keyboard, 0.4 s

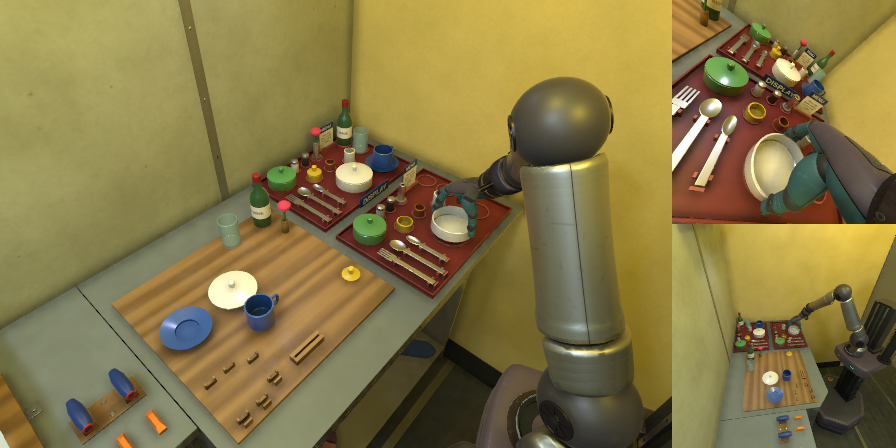R 283 658 751, 1 100 0, -55 0 83, 94, tips 15 -6 124, 24 103 125, 6 102 126, -10 43 56, -22 41 51. Base. Camera 707, 0 67 74, 100 -1 0

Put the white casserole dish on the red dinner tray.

> a1 s2 x15
